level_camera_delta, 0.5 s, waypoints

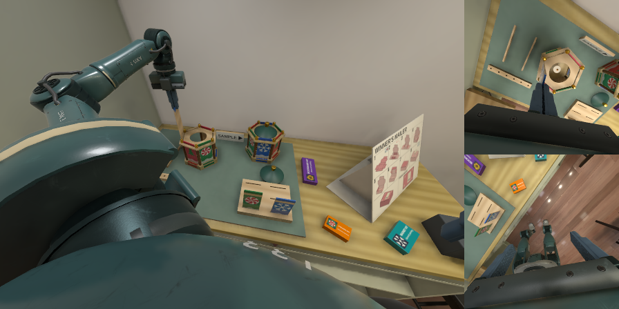R 307 194 25, 0 100 0, 67 0 -74, 110. L -228 287 582, -1 100 1, 100 1 6, 2. Base. Head 48 44. Camera 591, 0 69 72, 100 0 0

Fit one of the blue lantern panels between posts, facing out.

L500575499500500499498 B500500500
